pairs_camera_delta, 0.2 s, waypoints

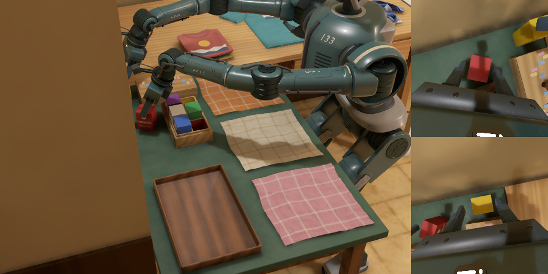R -284 -214 1777, -42 78 46, -31 -60 74, 69. L -190 -96 1681, -42 64 65, 22 -62 75, 60. Base. Camera 1062, -3 -77 -63

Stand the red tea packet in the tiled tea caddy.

L: position x=+0 y=+6 z=+5 | base forward=+0 left=+0 turn_left=+0.0
